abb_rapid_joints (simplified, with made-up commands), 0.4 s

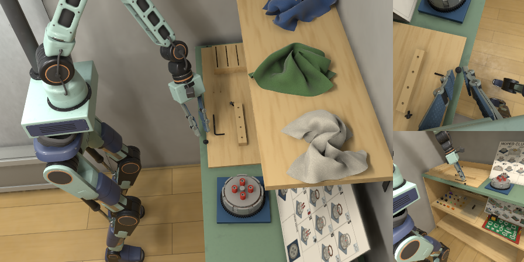R joints -15 27 -21 128 -41 18 -82, 456 -129 931, 19 -37 -91, -89 -46 1, 23. Torso joints 399. Base. Camera 476 -1106 2109, -2 63 -77, 99 -8 -9
MoveAbsJ [-14.9,27.2,-21.0,127.7,-41.1,18.3,-82.1], v10, fine, tool0;
g_MoveTo 22.7;
Set_torso [398.7];
Set_base [0.0,0.0,0.0];

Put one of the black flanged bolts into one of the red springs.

MoveAbsJ [-14.5,28.2,-21.0,127.1,-41.1,17.9,-82.0], v20, fine, tool0;
Set_base [-0.2,0.1,0.0];
